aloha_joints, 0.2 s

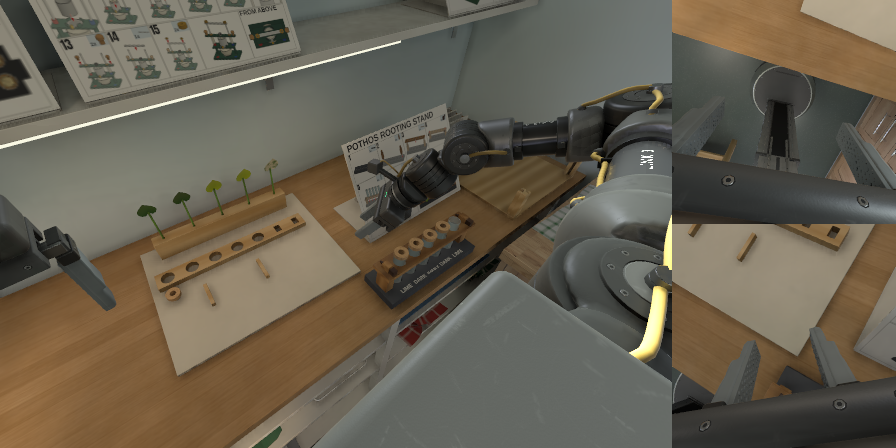R joints 90 84 -113 115 -34 -4 -100, 468 -436 1074, 47 34 -82, 58 -81 0, 50. L joints 145 11 -113 121 -51 41 -157, 379 75 1349, 0 0 -100, 0 -100 0, 110. Torso joints 919. Base. Head -40 46. Camera 112 -52 1616, 53 -45 -72, -64 -77 0
[2.537, 0.200, -1.974, 2.118, -0.885, 0.709, -2.737, 1.00, 1.580, 1.458, -1.977, 2.015, -0.593, -0.076, -1.743, 0.45, 0.919, 0.000, 0.000, 0.000, -0.698, 0.805]

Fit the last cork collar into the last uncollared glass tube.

[2.537, 0.201, -1.973, 2.118, -0.884, 0.709, -2.736, 1.00, 1.584, 1.301, -2.043, 2.038, -0.520, -0.220, -1.612, 0.45, 0.919, 0.000, 0.000, 0.000, -0.698, 0.804]
